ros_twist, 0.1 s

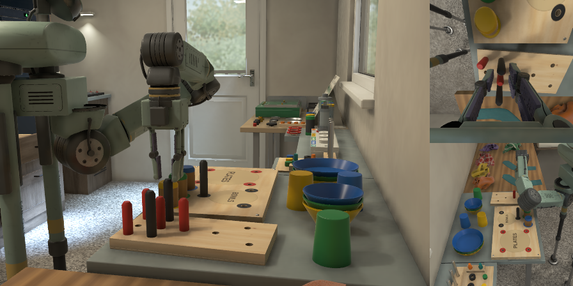R 445 -191 130, 0 0 -100, 97 -26 0, 30. Base. Camera 501 -1107 351, 5 98 -18, 100 -5 -1

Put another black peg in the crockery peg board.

twist: {linear: {x: 0.000, y: 0.000, z: -0.103}, angular: {x: 0.00, y: 0.00, z: 0.00}}
gripper: {position: 0.030}
cmd_vel: {linear: {x: 0.000, y: 0.000}, angular: {z: 0.00}}
